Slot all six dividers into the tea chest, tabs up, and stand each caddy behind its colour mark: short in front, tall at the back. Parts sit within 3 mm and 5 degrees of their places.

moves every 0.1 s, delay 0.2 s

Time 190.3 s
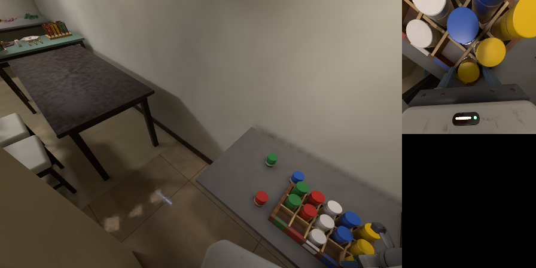C545 R629680274500599515600500504064e602534258

R498456509499500500500
R497453517
R496459530498500500500
R494470541498500500500
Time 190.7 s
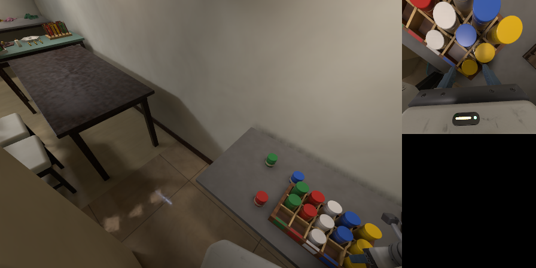C545 R629665277500599514600500504064e589526256

R492483549498500500500
R491494552498500500500
R492502554498500500500
R492506554498500500500
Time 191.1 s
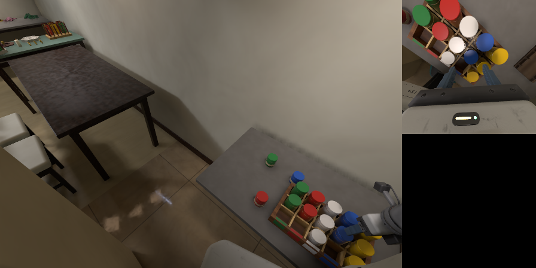C545 R626653295500599511600499504064e576522258

R491507554
R491508554499500501500
R491508554498500501500
R492508554498500500500
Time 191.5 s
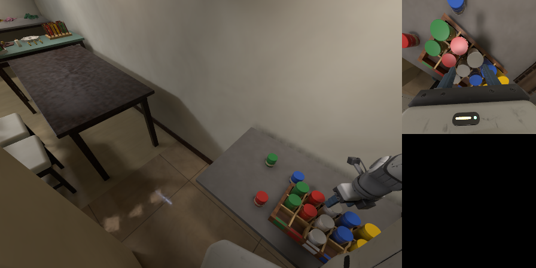C545 R622655317500600508600499504064e578525270

R491509554498500500500
R491511553498500500500
R492517551498500500500
R493522546
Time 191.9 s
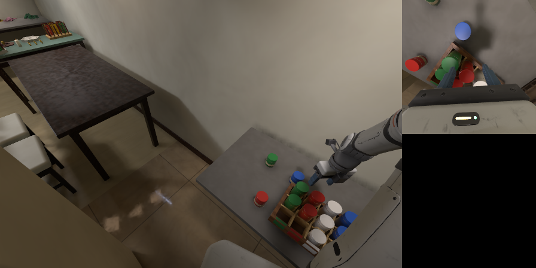C545 R618659340500600503600500504064e580531285

R494527535499500500500
R496528522
R498524510
R500516503
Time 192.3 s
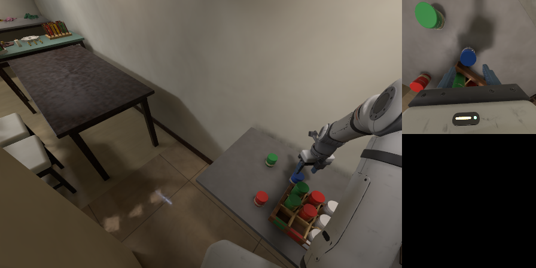C545 R615669357500600501600500504064e582541300

R500508500
R500504500
hold
hold
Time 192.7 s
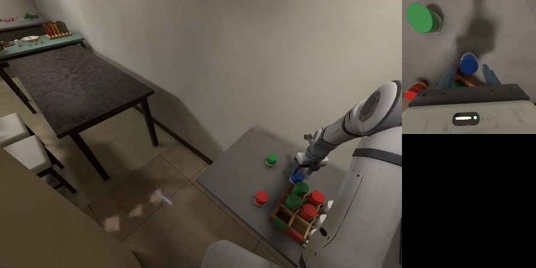C545 R614675359500600501600500504064e584546305

hold
R500507499
R500514499
R500518500
R500517500500500500492
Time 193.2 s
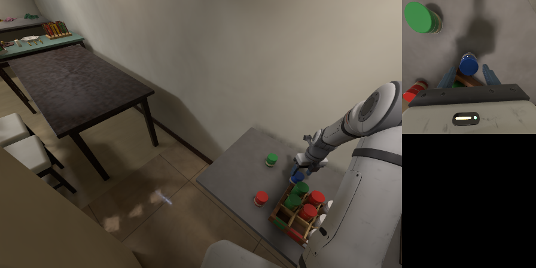C545 R615677359500600501600500504064e584547305

R500512500
R500507500
hold
hold
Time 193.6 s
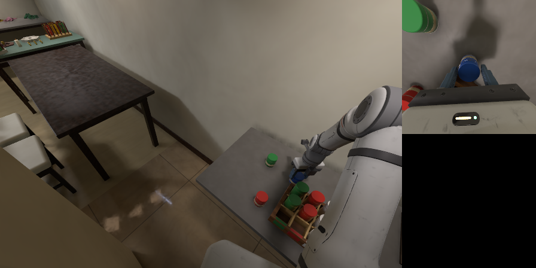C545 R615683359500600501600500504056e586551308

R500499499500500500485
hold
R500500500
hold
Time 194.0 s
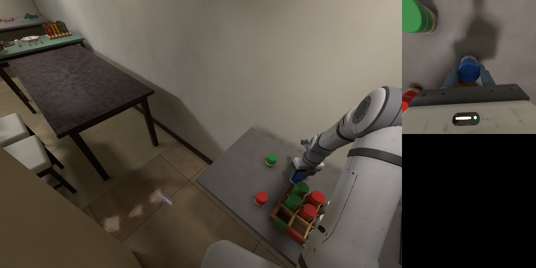C545 R615683358500600501600500504047e586551309

R500499500500500500493
R500494500
R500487500
R500474499
R499462497
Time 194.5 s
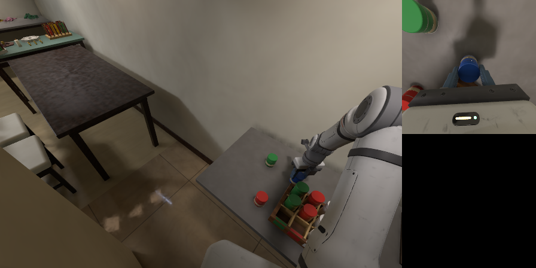C545 R615682359500600501600500504047e586551308

R500451495
R500446491
R501446484
R501450476
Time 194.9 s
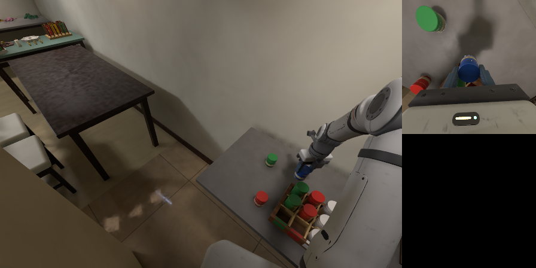C545 R615665357500600501600500504047e582542301

R501459465
R502470455
R502483448
R502493444
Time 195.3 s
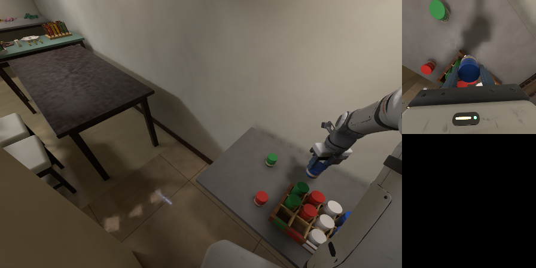C545 R615646345500600502600500504047e575531286

R502499443
R502501443
R502501443
R502502443
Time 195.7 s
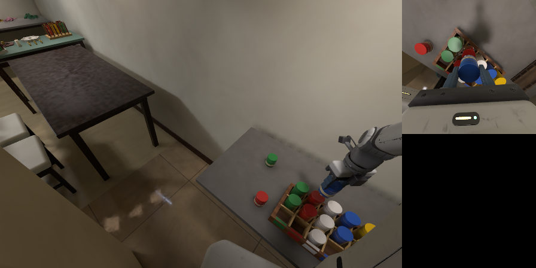C545 R616643322500600502600500504047e571523270

R502507444
R502514446
R503526454
R502537463
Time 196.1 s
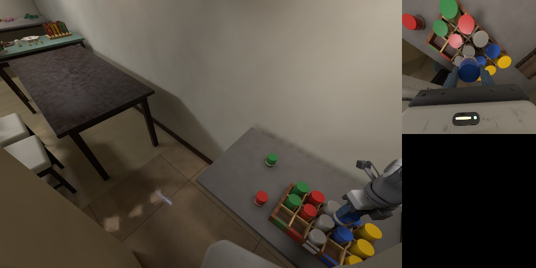C545 R617645299500600502600500504047e567520259

R501542476
R501539487
R500529495
R500519499
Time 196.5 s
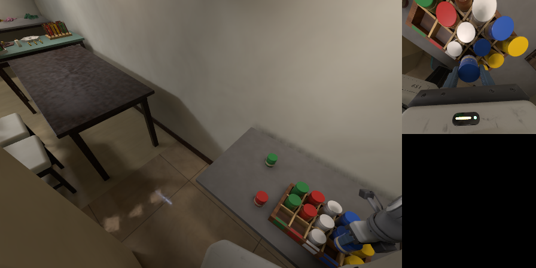C545 R618660285500600501600500504047e574522259

R500509500
R500504500
hold
hold
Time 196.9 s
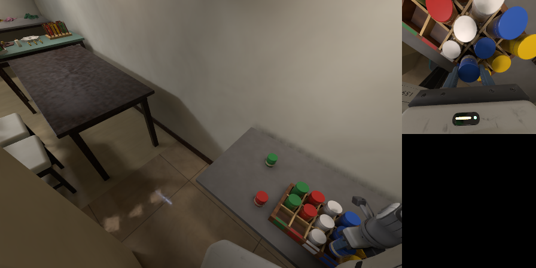C545 R618668284500600501600500504047e583525263

hold
R500506500
R499513500
R500522500
R500527500
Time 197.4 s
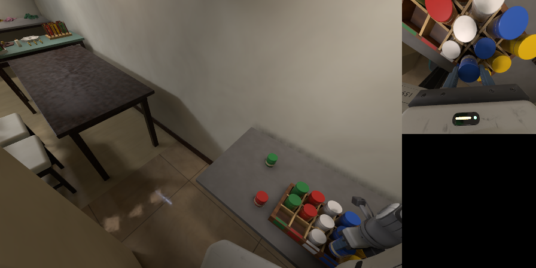C545 R618669284500600501600500504047e584526264

R500525500
R500518500
R499509500
R500504499500500500517
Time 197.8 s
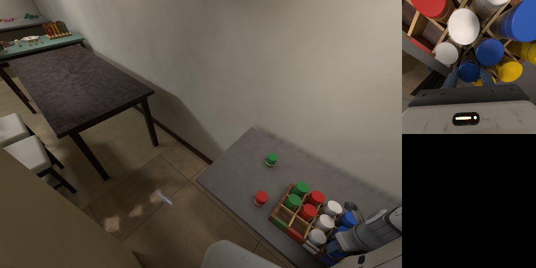C545 R618679284500600501600500504047e593532269

hold
R500500500
hold
hold
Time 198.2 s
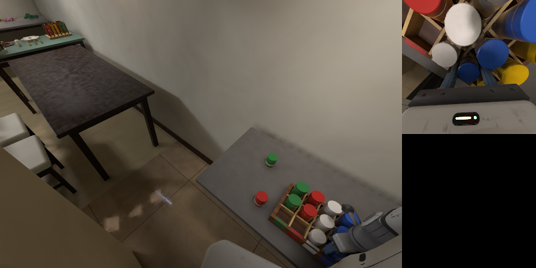C545 R618682284500600501600500504059e596533271

R500500500
hold
hold
R500494500
R500487500
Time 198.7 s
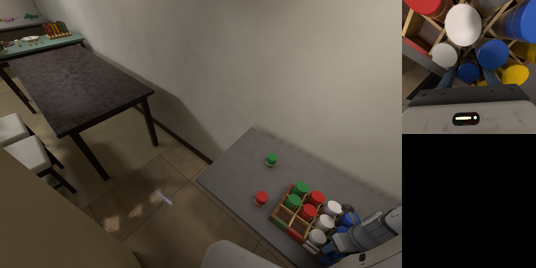C545 R618682284500600501600500504064e596533271

R499474501
R497464505
R491458514
R484458524
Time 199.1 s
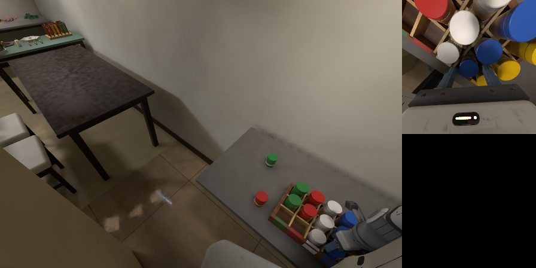C545 R618674285500600501600500504064e590530268

R477467534
R471479540
R466491543
R463498543
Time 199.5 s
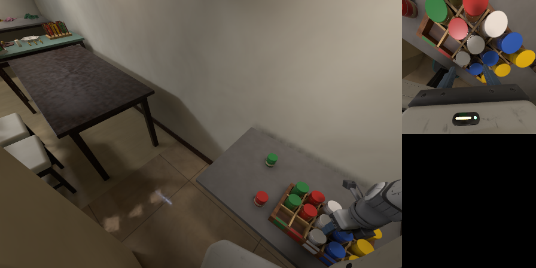C545 R610658296501600501600499504064e573522263

R460505541
R458509539
R457512537
R456514535
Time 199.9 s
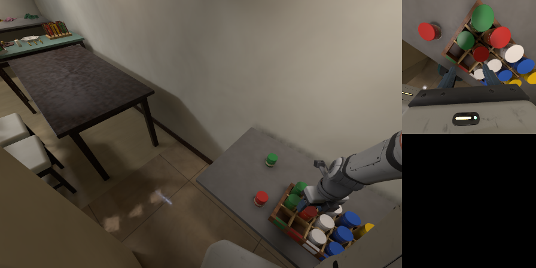C545 R594658313501600500600499504064e566522269

R455517532
R456520529
R463523523
R471525517
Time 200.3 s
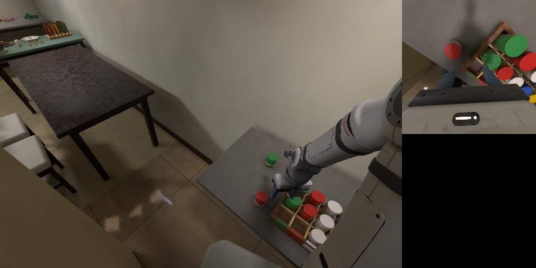C545 R575664327501600500600499504064e561525280

R484522509
R493517503
R499510500
R500505500
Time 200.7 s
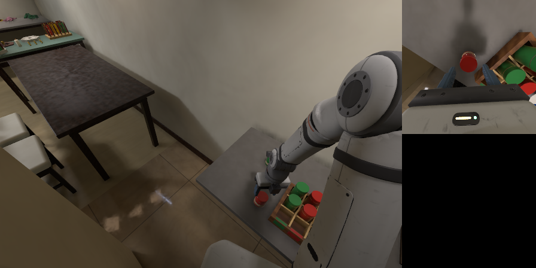C545 R565673333500600501600500504064e558530292

hold
hold
hold
R500507500
R500514500
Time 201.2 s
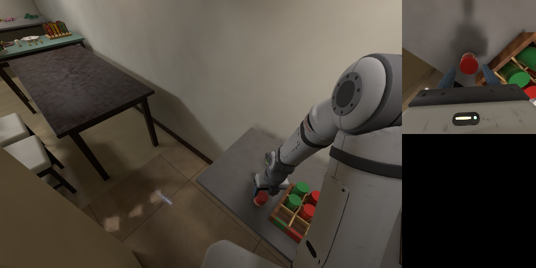C545 R565675333500600501600500504064e558532295

R500518501
R500517500500500500492
R500512500
R500507500
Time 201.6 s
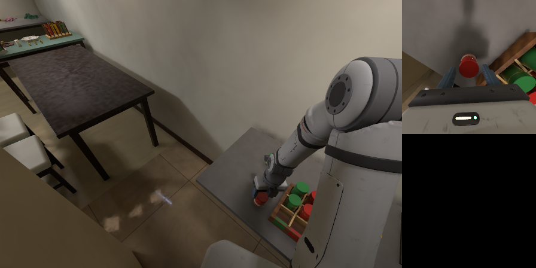C545 R565680333500600501600500504064e559535299

hold
hold
R500500499500500500485
hold
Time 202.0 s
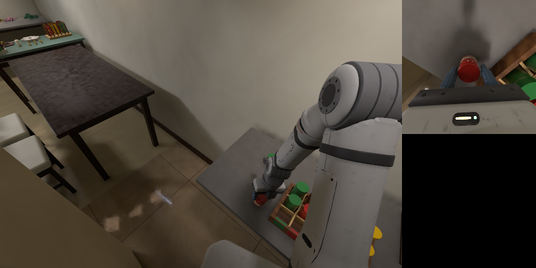C545 R565684333500600501600500504056e559537303

hold
hold
R500499500500500500492
R500494500
R501486500
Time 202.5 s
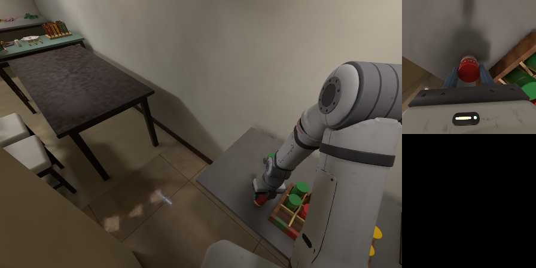C545 R565684333500600501600500504047e559537303

R502474498
R504462496
R510454490
R518453483
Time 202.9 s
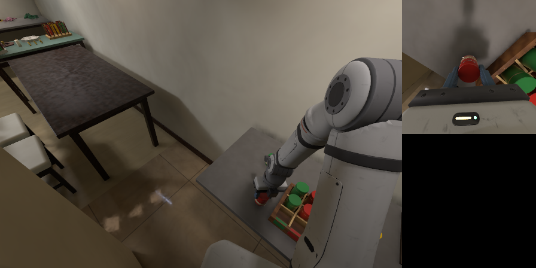C545 R565678333500600501600500504047e559533297

R527459475
R533468469
R537478465
R539487463
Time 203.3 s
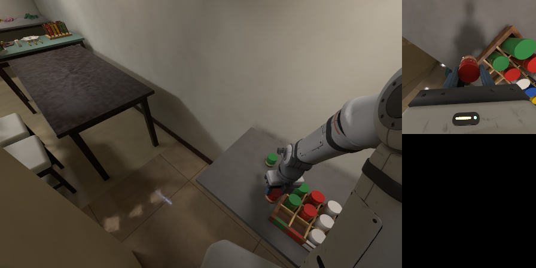C545 R573659326500600501600500504047e558523277

R538500465
R534513468
R524526478
R514533487
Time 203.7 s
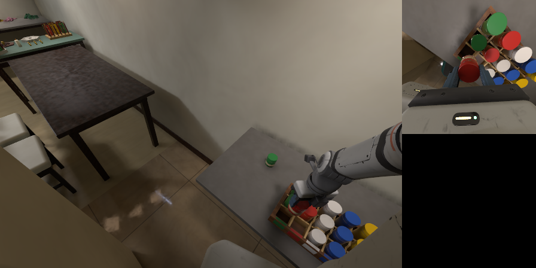C545 R588653312499600502600501504047e560520264

R506529494
R502520498
R500510499
R500505500
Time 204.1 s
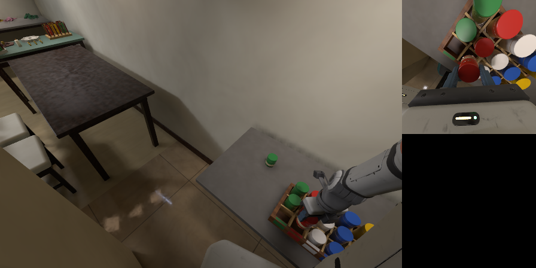C545 R596665305500600501600500504047e570523271

hold
hold
hold
R500505500
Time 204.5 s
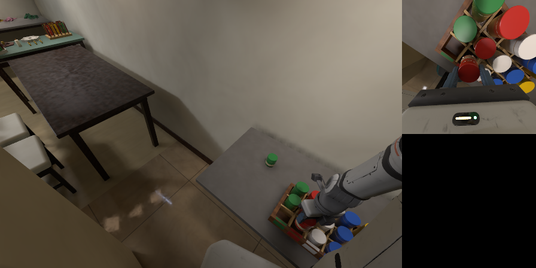C545 R596668305500600501600500504047e572525274

R500513500
R500523500
R500528500
R500525500
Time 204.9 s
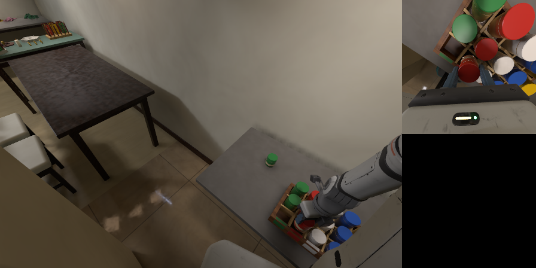C545 R596672305500600501600500504047e574526276

R499518500
R499510500
R500505500500501500517
hold
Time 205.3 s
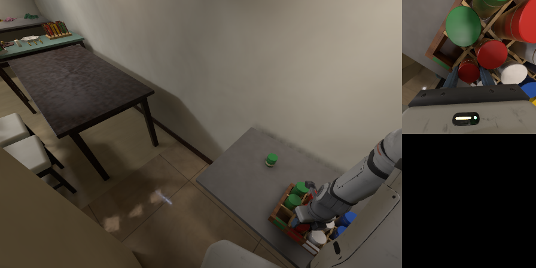C545 R596681305500600501600500504047e581532285

R500501500500500500500
R500500500
hold
hold
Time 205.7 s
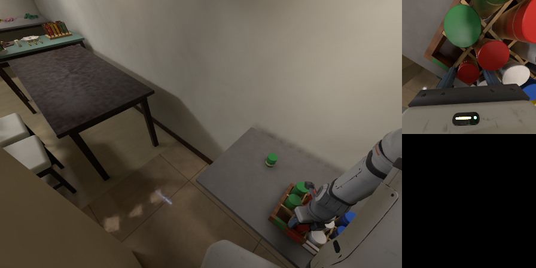C545 R596682305500600501600500504064e582533287

R500494500
R500487500
R500475501
R500465504
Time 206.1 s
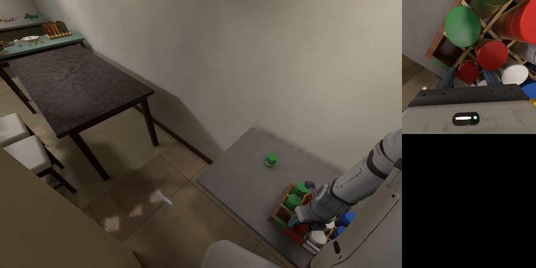C545 R596680305500600501600500504064e581533286

R499458514
R498457525
R499465538
R499475547
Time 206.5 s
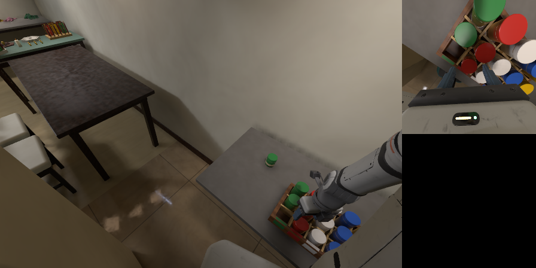C545 R595665309500600501600500504064e572525275

R498487553
R497495556
R498501556
R498505556
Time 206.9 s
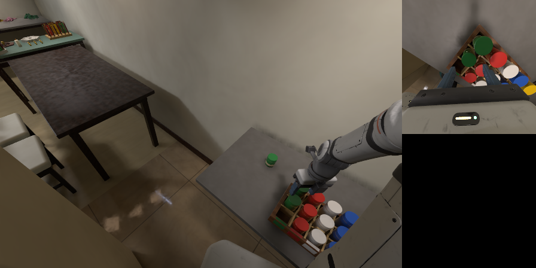C545 R594656329500600500600500504064e566524276

R498508555
R497510555
R498512554
R498514554
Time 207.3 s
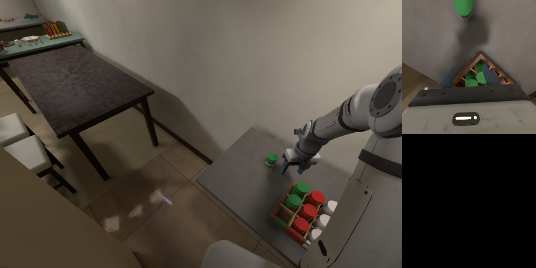C545 R593658352500600500600500504064e568531291

R498516553
R498518550
R498521541
R499523530
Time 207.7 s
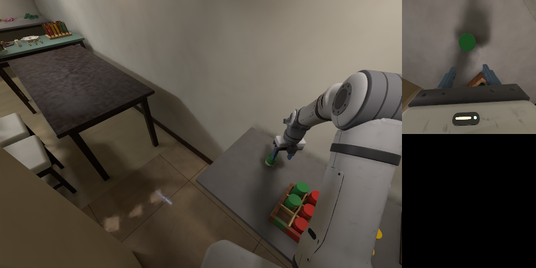C545 R592664374500600500600500504064e570542306

R499520517
R500515506
R500508500
R500504499
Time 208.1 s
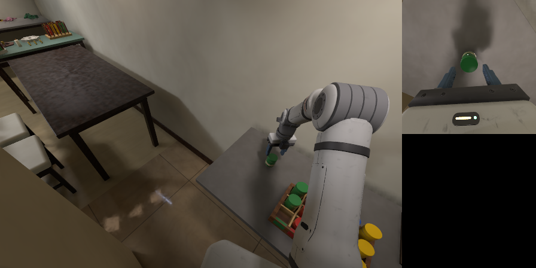C545 R591673385500600500600500504064e571553317

hold
hold
hold
hold
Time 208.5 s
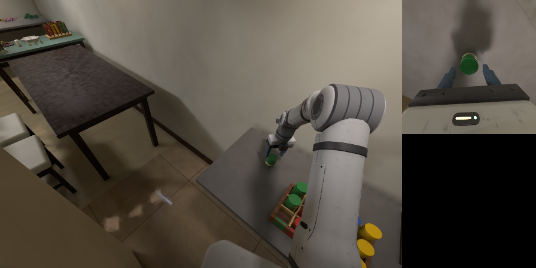C545 R591675386500600501600500504064e571555318

hold
R501507500
R501514500
R500518500
R500517500500500500492
R500512499
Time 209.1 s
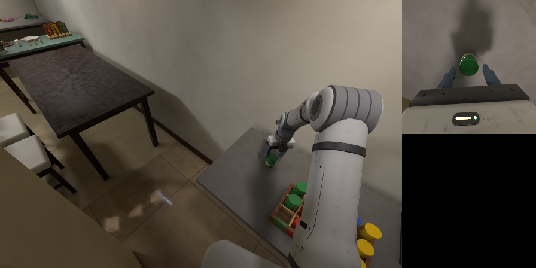C545 R592678386500600501600500504064e572556320

R500506500
hold
hold
R500500500500500500485
